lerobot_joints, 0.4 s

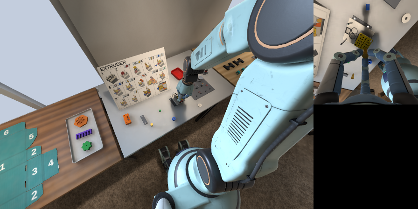R joints 11 8 128 4 34 155, 335 -66 892, 1 0 -100, -98 -20 -1, 15, tips 0 -16 147, 13 7 147, -15 6 147. Torso joints 221. Base. Head -17 61. Camera 38 190 1450, 46 -14 -88, -30 -95 0
{"j1.pos": 10.8, "j2.pos": 8.0, "j3.pos": 128.3, "j4.pos": 3.8, "j5.pos": 33.6, "j6.pos": 154.9, "grip.pos": 10, "thumb_x.pos": 0.0, "thumb_y.pos": -16.1, "thumb_z.pos": 146.5, "index_x.pos": 12.7, "index_y.pos": 6.6, "index_z.pos": 146.7, "middle_x.pos": -14.5, "middle_y.pos": 6.5, "middle_z.pos": 147.2, "t1.pos": 220.8, "forward.pos": 0.0, "left.pos": 0.0, "turn_left.pos": 0.0, "pan.pos": -17.4, "tilt.pos": 61.1}

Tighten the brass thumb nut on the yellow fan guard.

{"j1.pos": 10.6, "j2.pos": 8.1, "j3.pos": 128.2, "j4.pos": 3.3, "j5.pos": 33.6, "j6.pos": 101.3, "grip.pos": 14, "thumb_x.pos": 0.0, "thumb_y.pos": -17.5, "thumb_z.pos": 146.3, "index_x.pos": 15.9, "index_y.pos": 8.9, "index_z.pos": 146.5, "middle_x.pos": -16.3, "middle_y.pos": 9.2, "middle_z.pos": 146.2, "t1.pos": 220.7, "forward.pos": 0.0, "left.pos": 0.0, "turn_left.pos": 0.0, "pan.pos": -17.4, "tilt.pos": 61.1}
